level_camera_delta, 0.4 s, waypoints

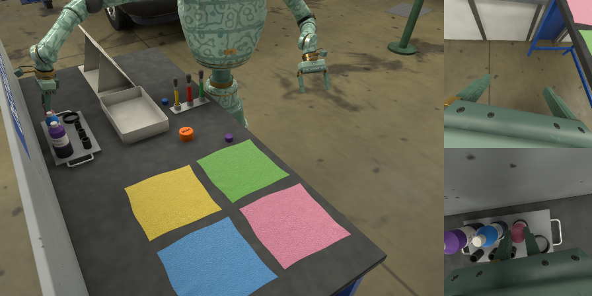R -685 742 1122, -21 96 -17, -60 1 80, 25. L 418 777 1323, 17 77 -62, -96 0 -26, 110. Base. Camera 885, 0 65 76, 100 0 0

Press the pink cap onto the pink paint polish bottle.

R500512500501500499475 L499500500501501500500 B500500500
